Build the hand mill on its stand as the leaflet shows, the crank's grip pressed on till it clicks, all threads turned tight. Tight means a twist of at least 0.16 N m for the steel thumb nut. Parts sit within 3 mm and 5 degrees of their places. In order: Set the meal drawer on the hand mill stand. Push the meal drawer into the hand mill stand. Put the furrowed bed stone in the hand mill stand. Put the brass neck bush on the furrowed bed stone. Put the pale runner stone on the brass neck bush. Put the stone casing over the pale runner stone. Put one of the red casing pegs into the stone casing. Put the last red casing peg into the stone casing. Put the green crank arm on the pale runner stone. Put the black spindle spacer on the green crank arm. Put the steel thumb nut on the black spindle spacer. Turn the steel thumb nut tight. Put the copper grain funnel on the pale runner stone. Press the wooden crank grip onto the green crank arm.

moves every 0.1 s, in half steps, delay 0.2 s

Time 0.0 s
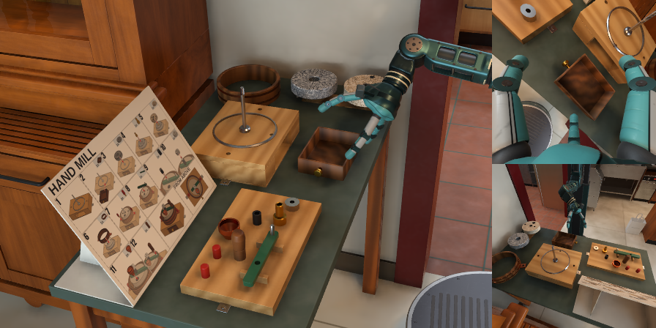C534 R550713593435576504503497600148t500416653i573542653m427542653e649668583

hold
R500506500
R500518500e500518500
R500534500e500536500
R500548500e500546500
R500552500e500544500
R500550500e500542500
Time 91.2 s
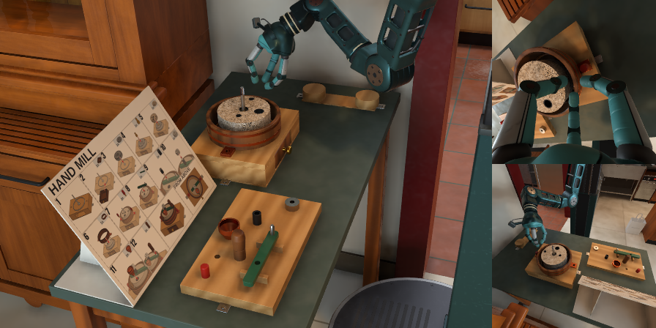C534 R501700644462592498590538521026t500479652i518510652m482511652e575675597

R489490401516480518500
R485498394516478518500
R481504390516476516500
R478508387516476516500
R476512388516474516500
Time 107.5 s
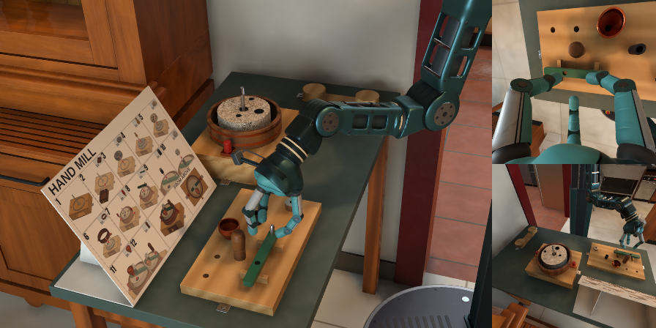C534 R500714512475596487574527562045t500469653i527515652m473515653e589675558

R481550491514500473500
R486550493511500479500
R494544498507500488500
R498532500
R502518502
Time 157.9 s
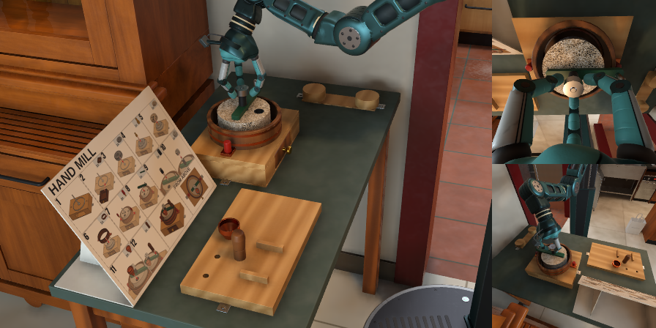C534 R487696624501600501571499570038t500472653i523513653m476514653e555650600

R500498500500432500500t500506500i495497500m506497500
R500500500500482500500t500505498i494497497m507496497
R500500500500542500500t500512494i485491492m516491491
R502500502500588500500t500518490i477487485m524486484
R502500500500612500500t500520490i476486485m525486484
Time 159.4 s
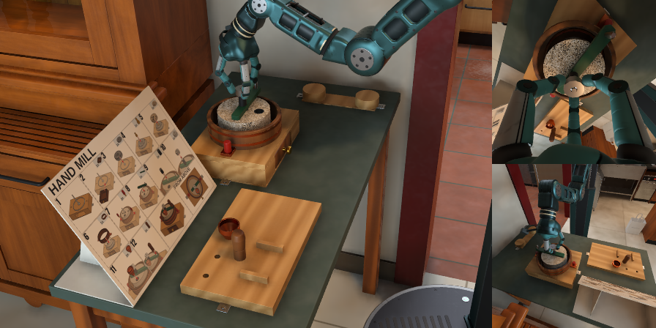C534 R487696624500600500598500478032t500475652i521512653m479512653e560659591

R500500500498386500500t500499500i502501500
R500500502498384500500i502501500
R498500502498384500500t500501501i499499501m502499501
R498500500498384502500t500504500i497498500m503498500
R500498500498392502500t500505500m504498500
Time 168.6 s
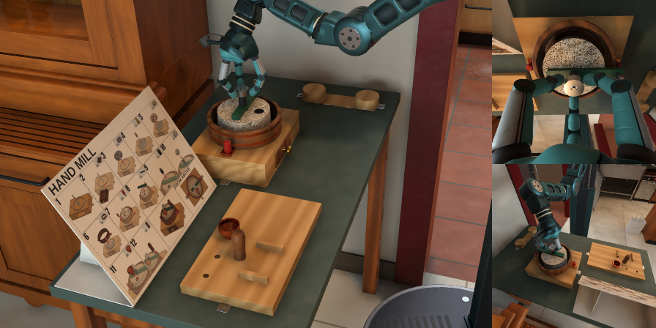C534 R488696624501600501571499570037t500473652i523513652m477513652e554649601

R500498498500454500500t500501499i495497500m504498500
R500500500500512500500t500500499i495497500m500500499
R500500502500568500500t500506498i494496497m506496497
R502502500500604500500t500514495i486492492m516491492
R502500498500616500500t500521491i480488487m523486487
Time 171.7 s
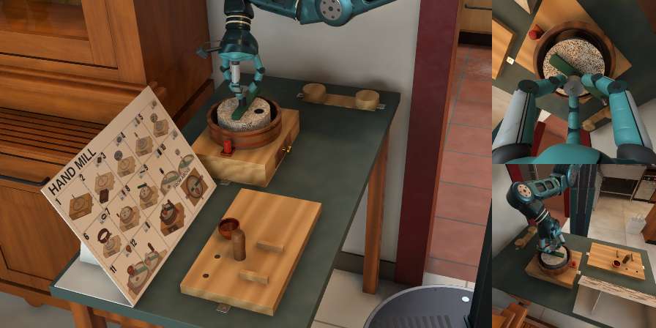C534 R487696624500600500523500597030t500476653i520511653m479512653e547637606

R502500500500618500500
R502498500502618500500t500528484
R502498500502618500500t500515493i482490490m518490490
R502498500502618500500t500500501i500500501m500500501
R500498500502592502500t500499500i501500500m499500500
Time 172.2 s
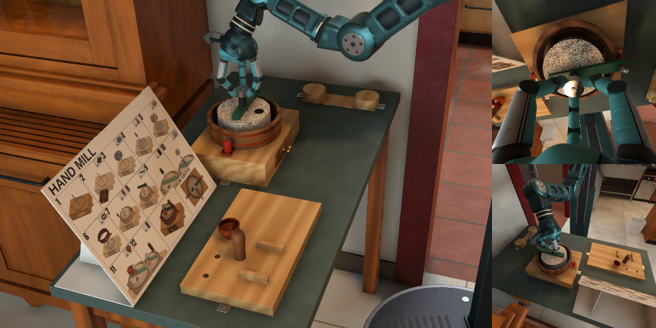C534 R487696624501600500594499535026t500479652i518511651m481511652e558654597

R500498500502548502500t500499500i501501500m499501500
R500500500502488500500t500499499i501501499m499501499
R500500500500432498500t500498499i502501499m498501499
R500500500500398500500t500497499i503502499
R500500502500386502500t500497500i502501500m498501500
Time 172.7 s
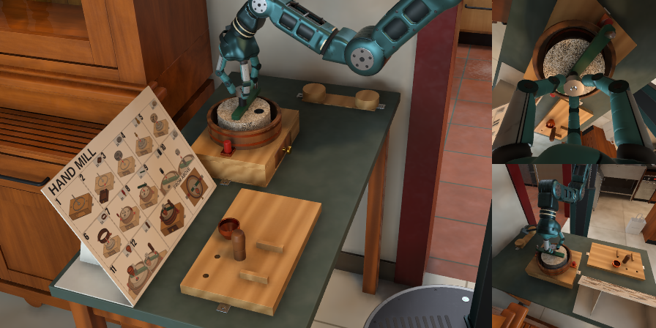C534 R487696624500600500598500479032t500476653i521512652m479512652e560658591

R500500502500384500500
R498498502498384500500
R498498500498384500500t500505500i498499501m503498501
R498500500498384502500i497498501
R498500500498410502500t500505500m504498500
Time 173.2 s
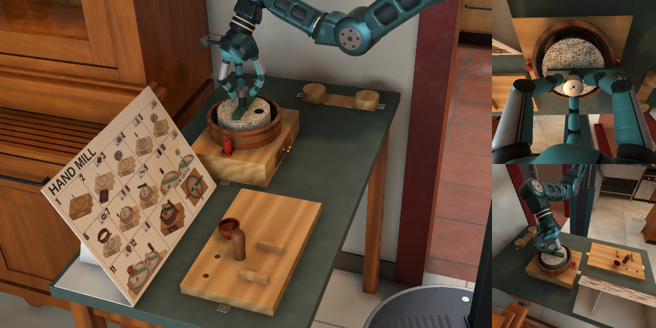C534 R488696624501600500564499577037t500472652i523513652m477513652e552645603

R500498500500454500500t500499500i496498500m505497500
R500498500500512500500t500499500i495497500m501500500
R500500500502568500500t500502499i499499499m502499499
R502502500500602500500t500512495i487493493m514492492
R502502498500614500500t500522490i477487485m526485484
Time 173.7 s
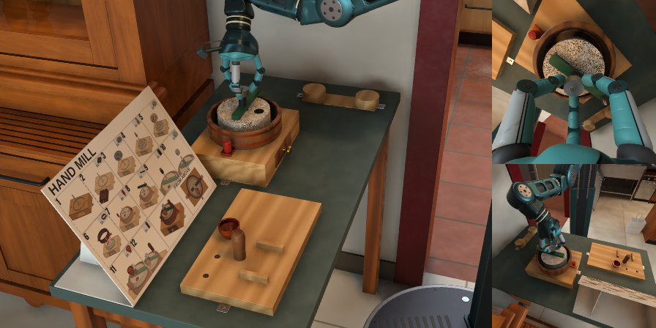C534 R487696624500600500523500597031t500475653i520511653m479512654e547637606

R500500498500616500500t500529485i467481476m535480475
R500498498500616500500t500528485
R500498498500616500500
R500498498502616500500
R500496498502592502500m533481476
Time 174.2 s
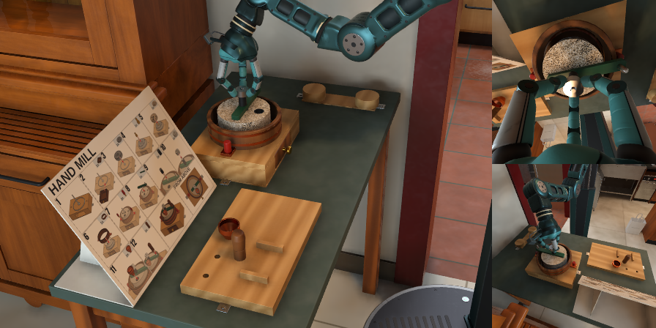C534 R487696624501600500594499535026t500478652i518510651m481511652e558654597

R498496500502550502500
hold
hold
hold
R500498500t500514494i482490491m518490491
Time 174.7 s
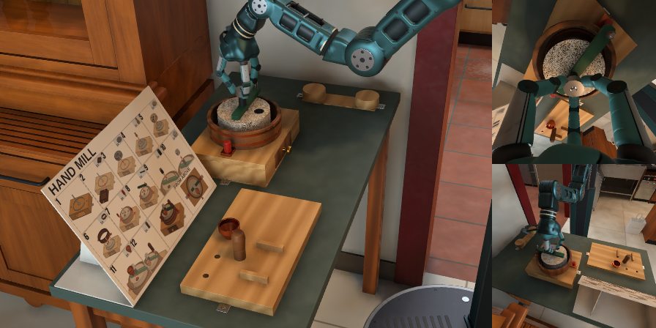C534 R487696624500600500597500474026t500478652i518510651m481511652e561659591

Rt500499500i499500500m501500500
Ri501500500m499500500
Rt500499500i501501500m499501500
Rt500499499i501501499m499500499
Rt500498499i502501499m499501499
Rt500497499
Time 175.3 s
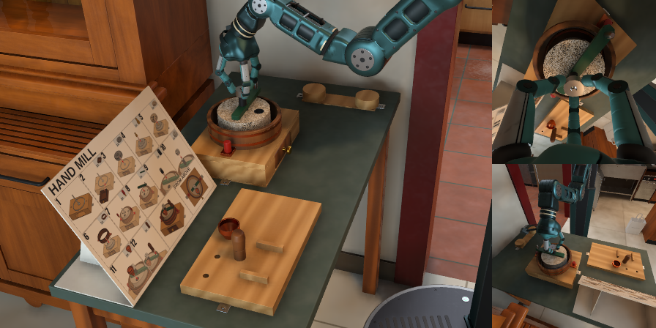C534 R487696624500600500596500473031t500476652i520512652m479512653e561659591

Rt500498500
R500496500t500497500i503502500m497502500
R500480498t500492501i508505501m492505501
R500462494500498502500t500488501i511507501m489506501
R502460474503494512500
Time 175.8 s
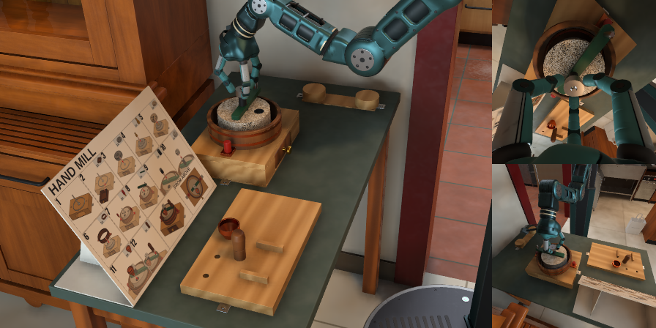C534 R487696624500600500596500473036t500473651i522513651m477513652e560659591

R505470448507488524500
R509492416512480537500
R506508396515476545500t500499500
R505526388515474549500
R503536388515472551500
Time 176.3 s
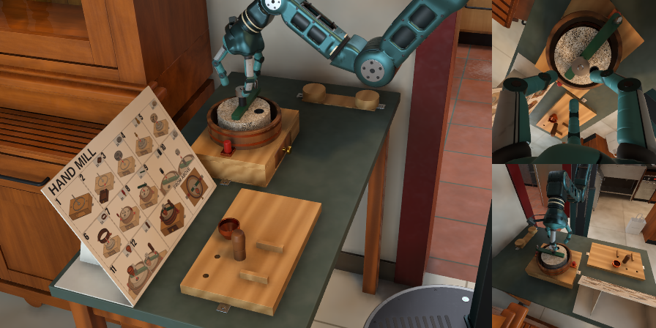C534 R487689615483599504597517481060t500461652i533519652m467519653e568665584

R501544390513470547500
R501544392512470539500
R501544394508472529500
R501542392507474520500
R499538392503472510500
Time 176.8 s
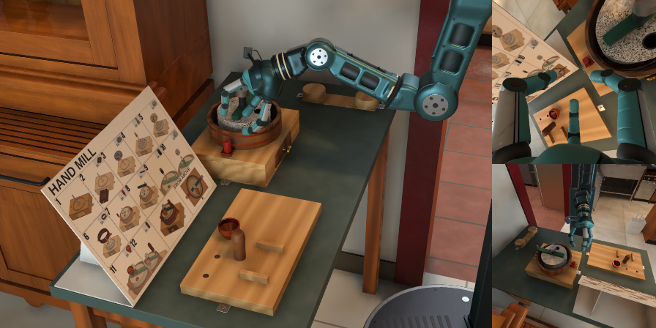C534 R487697586444582507583555510061t500461652i533519652m467519653e596676569

R499538392502470502500
R497536394502472492500
R497534394505472484500
R496530402505472478500
R497528412506474472500
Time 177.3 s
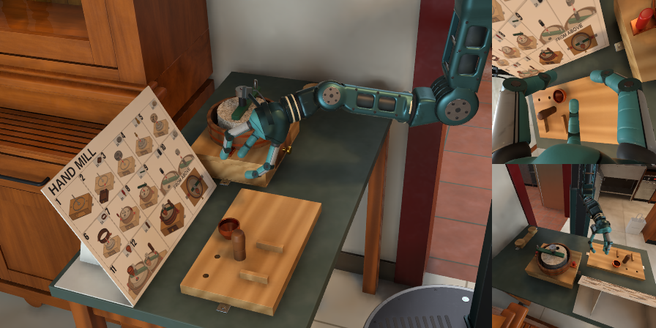C534 R487707557438578496573560531061t500461652i533519652m467519653e601677566

R496522428506478472500
R495516446506482474500
R498508470505490484500
hold
R502500500
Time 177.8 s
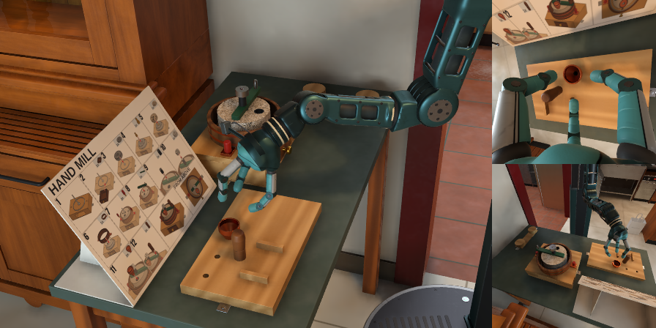C534 R486714536458590490576541550061t500461652i533519652m467519653e589675563

R502500500498500500500
R500500500
hold
hold
hold
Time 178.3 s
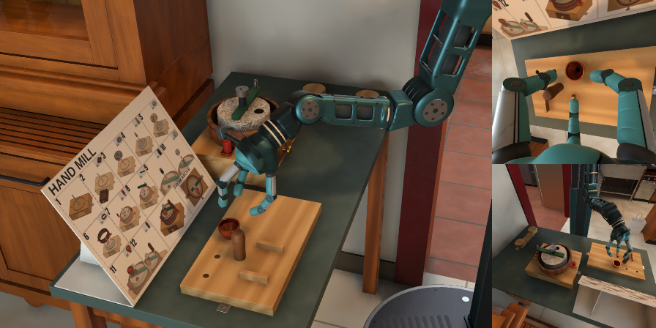C534 R486714534461591490576539552061t500461652i533519652m467519653e587675562

hold
hold
hold
R500498502
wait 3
R494506498502500492500
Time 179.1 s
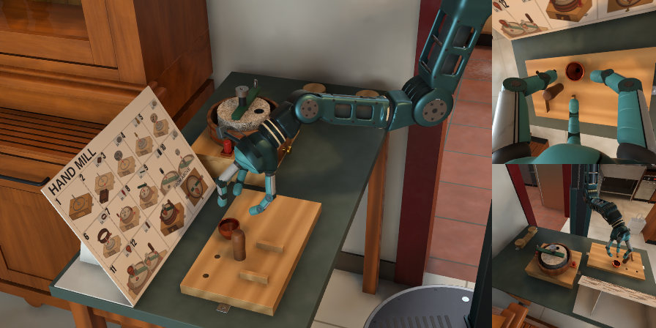C534 R486714535461591490576539552061t500461652i533519652m467519653e587675562

R490514497505500484500
R482520495505500476500
R478526495508500468500
R476528495508500464500
R478530495510500465500
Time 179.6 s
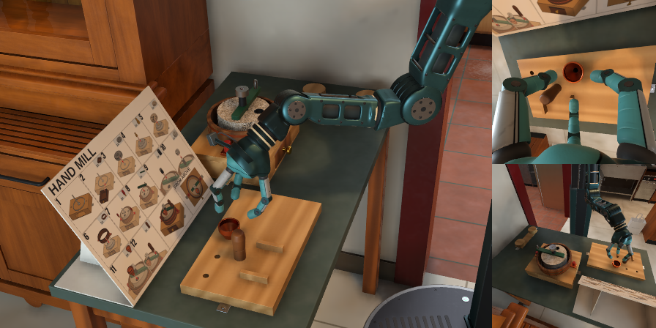C534 R484718534473596493581527553061t500461652i533519652m467519653e581673561

R480534495508502470500
R484538495507500476500
R492536498503500486500
R498528498
R502518500
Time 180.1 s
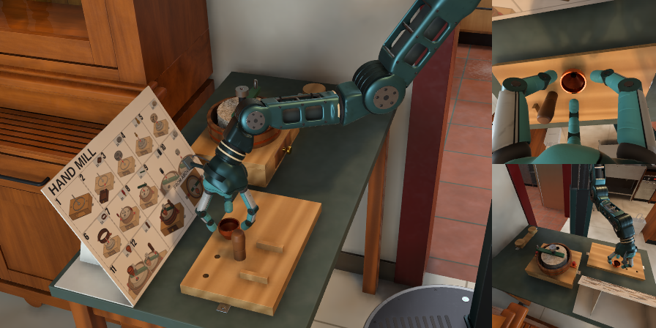C534 R480727533500600500584500554061t500461652i533519652m467519653e561662556

hold
R500502500
hold
hold
hold
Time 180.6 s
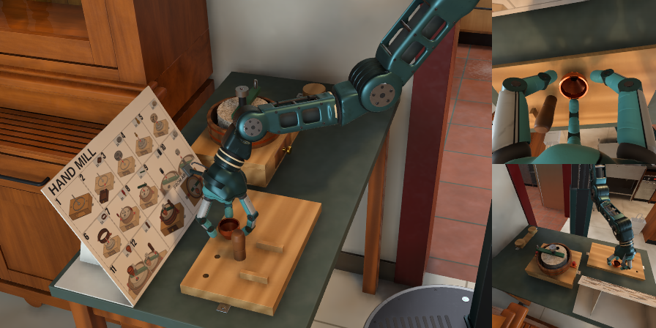C534 R480730533500600500585500553061t500461652i533519652m467519653e559661556

Rt500502500i498499500m503498500
Rt500505500i496498500m505497500
hold
Rt500505500i496498500m505497500
Rt500504500i496498500m505497500
Rt500504500i496498500m505497500
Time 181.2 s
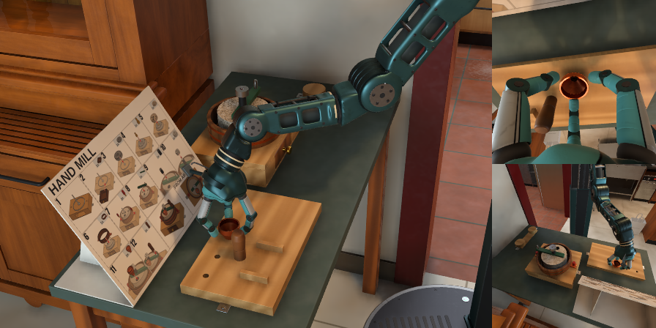C534 R480730533500600500585500553052t500465652i530517652m471517653e558661556

Rt500504500i496498500m505497500
Rt500504500i499500500m501500500
Rt500503499i495497498m506497498
Rt500509497i487492495m514492494
Rt500515494i479488491m521488490
R500496500t500516493i479488490m521488489
R500478500t500516494
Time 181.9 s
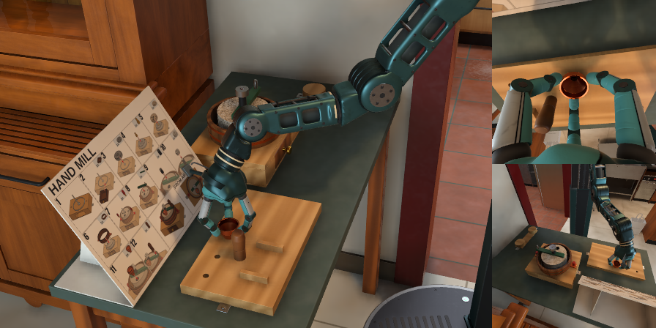C534 R480730533500600500585500553043t500470652i527515652m475514653e559661556

R500456502500500502500i480489491
R503434514499500516500t500515494m520489490
R510422531498500532500
R522426559497500544500
R527434584497500552500
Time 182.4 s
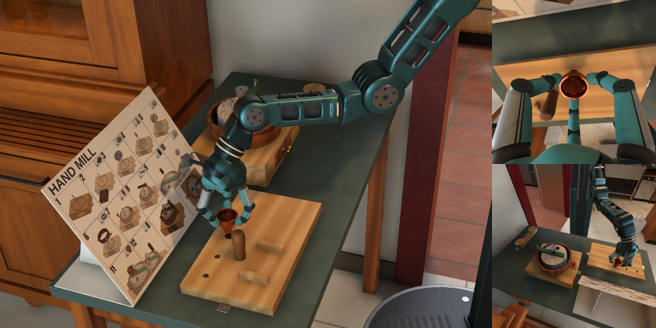C534 R480722534495600499584504553041t500470652i526515652m476514652e562663557

R530450602499500554500
R529464608503502552500
R529476612507504545500
R529480610510504533500
R527478610511504519500
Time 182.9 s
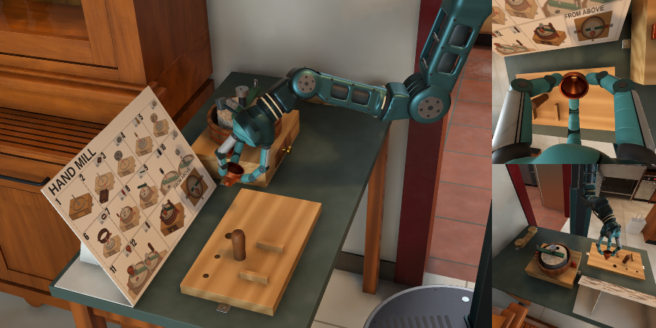C534 R486705558450586499573543553041t500470652i526515652m476514652e595676567

R525476610512504505500
R523476610511504489500
R521474610508504474500
R519474609502504460500
R519476609497502450500
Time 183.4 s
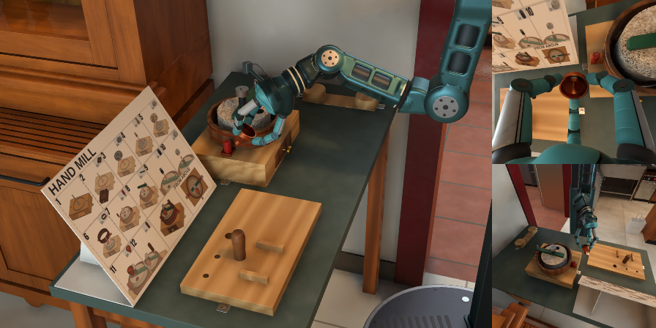C534 R492700584442581507570545555041t500470652i526515652m476514652e599677569

R518480605493502445500
R516486595491502445500
R513496579489502449500
R510504561489500457500
R508504533493500476500
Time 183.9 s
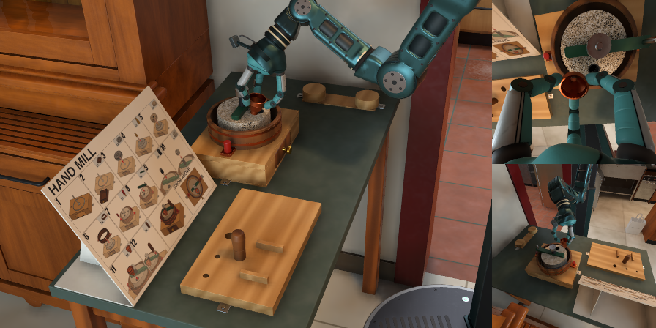C534 R498695611480598505584514553041t500470652i526515652m476514652e575668586

R503502510
hold
hold
hold
hold
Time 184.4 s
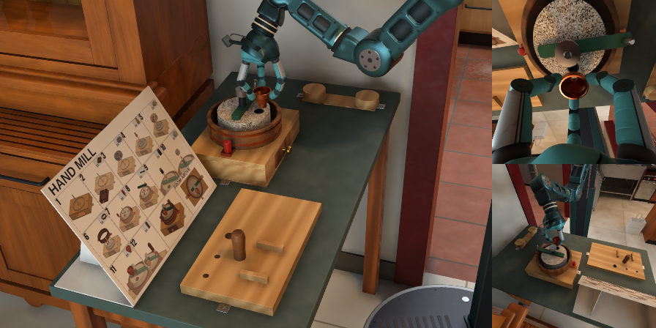C534 R500696620500600500585500552041t500470652i526515652m476514652e567661594

hold
hold
R492506502
R486512505500500502500
R488516505
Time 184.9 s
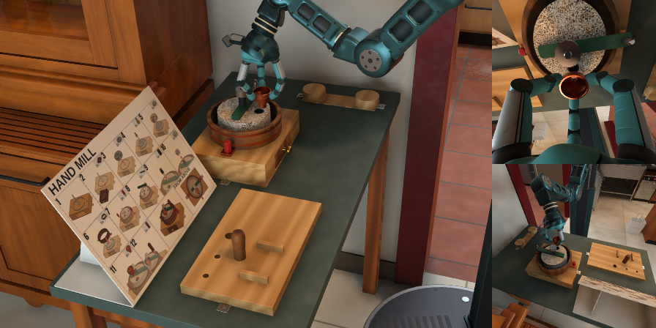C534 R500696620500600500585500552041t500470652i526515652m476514652e567661594

R492518503500500502500
R496516502
R500514500
hold
R500506500
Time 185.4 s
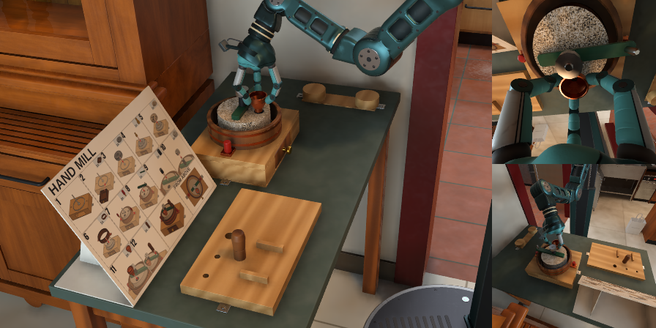C534 R497700621499600500585501552041t500470652i526515652m476514652e566661594

Ri480487491m519489491
hold
hold
R500504500
R500510500i480487490
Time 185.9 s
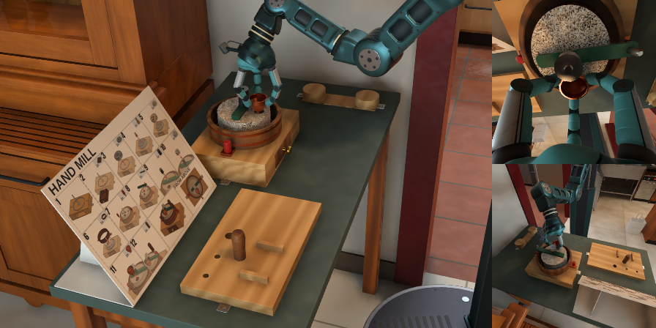C534 R497701621499600500585501552041t500470652i526515652m476514652e566661594

R500512500i480487490
R500510500i480487490
R500506500i480487491
Ri481487491
Ri481487491
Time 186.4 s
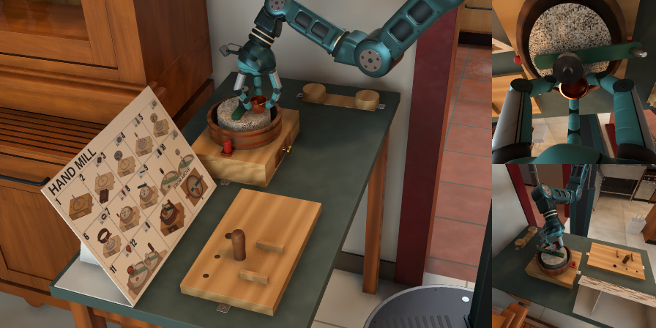C534 R497703621499600500585501553041t500470652i526515652m476514652e567661594

Ri481487491
Rt500512496i485490494m515492494
Rt500504499i495497499m505497499
Rt500499500i501500500m499500500
R500502500500502500500t500499500
Rt500498500i501501500m499501500
Rt500498500i502501500m498501500
hold
R500498498t500498500
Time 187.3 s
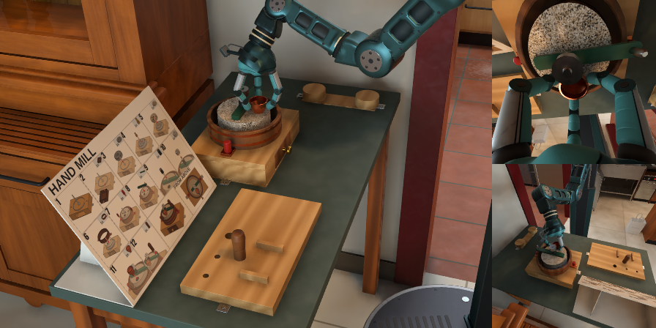C534 R497703621499600500586501552047t500467652i528516652m474515652e567662594

R500482498t500498500i502501500m496502500
R500464496500498502500t500498500i502501500m496502500
R499458478503498514500
R499466454506498528500t500502500i498499500m502499500
R501480420510498541500i497498499m504498499
R500490396509498549500t500507498i490494497m511494497
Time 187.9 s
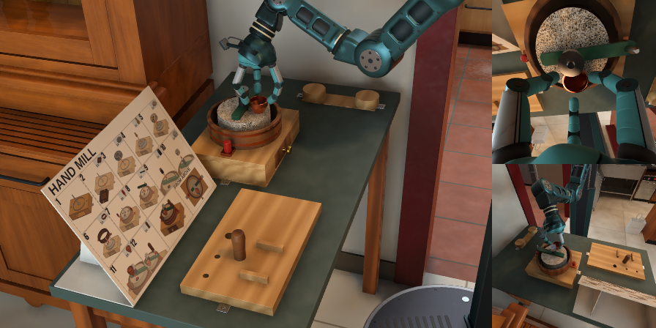C534 R497698619494600501585504552054t500465652i531518652m470517653e568662593

R501498384507496549500t500500501i499500500m501500500
R499502384503496548500t500506499i493496498m507496498
R497506384499496542500t500499501i503502502m496502502
R497510388496494536500i502501501
R497512388492492528500
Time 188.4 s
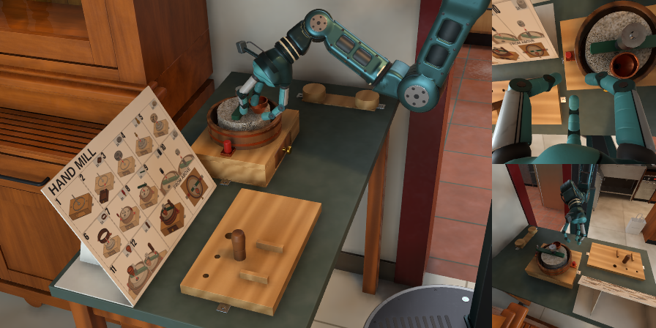C534 R496695593455589507576534556042t500469652i525515651m476514651e590675574

R497516388489494521500
R495516387487492513500
R493518387486492505500
R491518387486492497500
R493522389487492491500
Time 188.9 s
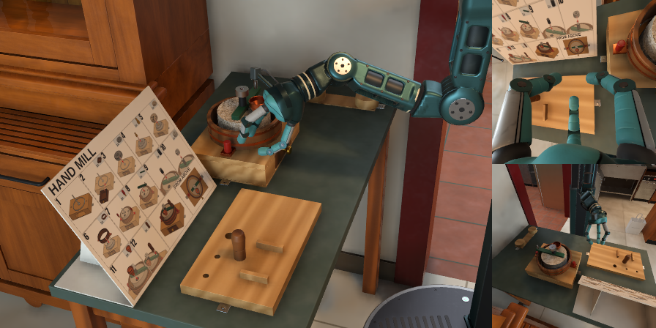C534 R494698563436577498563553556046t500469652i527516652m473516653e606677567

R493522391489492485500
R492522397491492479500
R492518405495492476500
R493518415498494474500
R494514432500496474500
